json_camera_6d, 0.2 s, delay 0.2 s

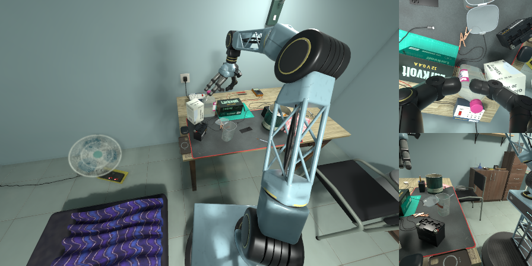R 166 -281 878, -7 69 72, -91 26 -34, 11, tips 0 -18 158, 30 125 157, 0 16 160, -30 124 157. Base. Head 2 48. Camera 1497, 0 -67 -74
{"arm": {"position": [0.166, -0.281, 0.878], "rotation": [0.417, 0.672, -0.612, -0.906, 0.257, -0.336], "gripper": 0.011, "thumb": [0.000, -0.018, 0.158], "index": [0.030, 0.125, 0.157], "middle": [0.000, 0.016, 0.160], "ring": [-0.030, 0.124, 0.157]}, "base": [0.000, 0.000, 0.000], "head": [0.034, 0.839]}

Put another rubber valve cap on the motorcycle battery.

{"arm": {"position": [0.273, -0.235, 0.896], "rotation": [0.055, 0.735, -0.676, -0.997, 0.008, -0.073], "gripper": 0.011, "thumb": [0.000, -0.018, 0.158], "index": [0.030, 0.125, 0.157], "middle": [0.000, 0.016, 0.159], "ring": [-0.030, 0.124, 0.158]}, "base": [0.000, 0.000, 0.000], "head": [0.035, 0.839]}
